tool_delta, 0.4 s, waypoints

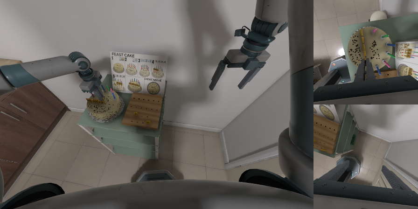R 323 380 381, 0 100 -1, 100 0 6, 128. L -348 566 463, 0 100 0, 16 0 99, 5. Base. Camera 713, 0 81 59, 100 0 0

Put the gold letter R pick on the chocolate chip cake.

R500500500 L500500506500500500495 B500500500
